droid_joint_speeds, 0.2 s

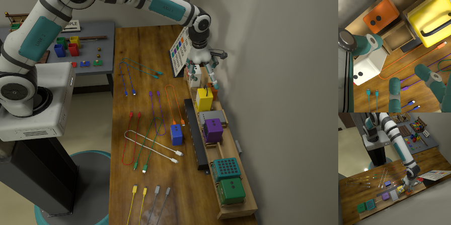R joints -14 40 80 -3 51 -164, 711 153 247, 17 0 -99, -99 -1 -17, 60, tips 0 -38 147, 113 -37 129, 22 31 146, -22 30 147, -113 -37 129. Torso joints 702. Base. Camera 471 -574 906, 8 62 -78, 99 -12 1

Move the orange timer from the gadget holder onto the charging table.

[0.06, 0.53, -0.92, 0.03, 0.38, -0.09, 0.62, 0.000, 0.000, 0.000, 0.000, 0.000, 0.000, 0.000, 0.000, 0.000, 0.000, 0.000, 0.000, 0.000, 0.000, 0.000, 0.000, 0.000, 0.000, 0.00]
